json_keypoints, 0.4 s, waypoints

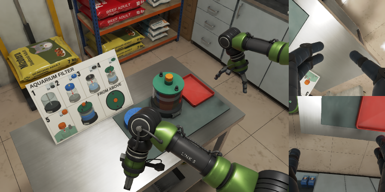R 606 -311 138, 0 0 -100, 100 0 0, 126, tips 0 -75 146, 12 74 147, -12 74 147. L 610 365 222, 18 -6 -98, -44 89 -14, 44, tips 0 31 145, 12 -30 146, -12 -30 146. Base. Camera 351 595 966, 45 -50 -74, -74 -67 0
{"right": {"points": [605.7, -311.2, 257.9, 532.6, -311.3, 138.0, 678.7, -311.3, 137.9], "thumb": [0.0, -74.8, 145.6], "index": [11.5, 73.6, 146.7], "middle": [-11.5, 73.6, 146.8]}, "left": {"points": [587.9, 372.6, 340.0, 595.6, 393.5, 217.8, 623.6, 336.5, 226.6], "thumb": [0.0, 30.9, 145.0], "index": [11.5, -30.4, 146.5], "middle": [-11.5, -30.4, 146.5]}, "base": [0.0, 0.0, 0.000]}

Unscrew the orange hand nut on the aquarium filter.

{"right": {"points": [605.4, -311.4, 257.9, 532.5, -311.5, 137.9, 678.6, -311.5, 138.0]}, "left": {"points": [597.3, 256.0, 386.3, 623.2, 278.9, 266.8, 621.1, 213.5, 271.9], "thumb": [0.0, 31.7, 145.1], "index": [11.5, -31.3, 146.6], "middle": [-11.5, -31.3, 146.6]}}
